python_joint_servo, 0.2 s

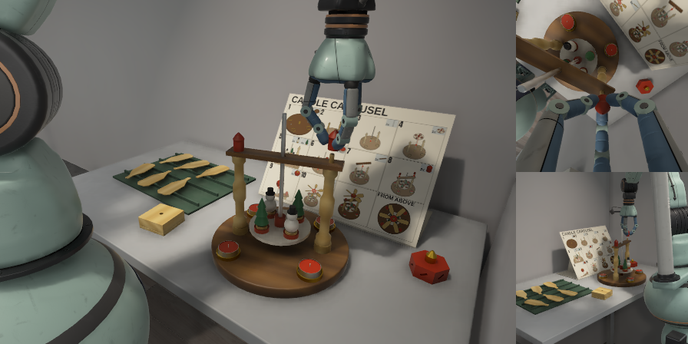R joints 34 10 115 6 49 39, 337 -229 241, 1 0 -100, 23 -97 0, 14, tips 0 -14 146, 14 7 146, -13 8 146. Torso joints 279. Base. Camera -150 -400 399, 77 50 -40, 55 -84 1
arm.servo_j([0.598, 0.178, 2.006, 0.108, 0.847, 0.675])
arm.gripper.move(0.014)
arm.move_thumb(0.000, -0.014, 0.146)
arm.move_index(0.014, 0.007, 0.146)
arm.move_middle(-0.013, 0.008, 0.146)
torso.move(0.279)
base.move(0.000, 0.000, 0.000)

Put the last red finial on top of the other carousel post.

arm.servo_j([0.597, 0.179, 2.008, 0.106, 0.844, 0.677])
arm.gripper.move(0.001)
arm.move_thumb(0.000, -0.004, 0.141)
arm.move_index(0.001, 0.001, 0.140)
arm.move_middle(0.001, 0.000, 0.138)
